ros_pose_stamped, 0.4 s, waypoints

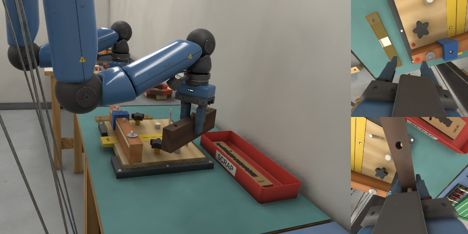R 407 -224 1026, 1 -1 -100, 40 -92 1, 34. L 370 183 1009, 0 -1 -100, -67 -74 0, 64. Base. Camera -86 -839 1326, 55 77 -33, 83 -55 10
right_pose: {position: {x: 0.4070, y: -0.2244, z: 1.0263}, orientation: {x: 0.979, y: 0.203, z: 0.005, w: 0.006}}
right_gripper: {position: 0.0342}
left_pose: {position: {x: 0.3703, y: 0.1831, z: 1.0091}, orientation: {x: 0.933, y: -0.359, z: 0.001, w: 0.003}}
left_gripper: {position: 0.0643}
base: {forward: 0.0000, left: 0.0000, turn_left: 0.000}

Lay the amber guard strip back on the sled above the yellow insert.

right_pose: {position: {x: 0.4523, y: -0.1334, z: 1.0290}, orientation: {x: 0.911, y: 0.412, z: 0.001, w: 0.002}}
right_gripper: {position: 0.0213}
left_pose: {position: {x: 0.3952, y: 0.2588, z: 0.9666}, orientation: {x: 0.993, y: -0.121, z: -0.002, w: -0.001}}
base: {forward: -0.0002, left: 0.0001, turn_left: 0.000}
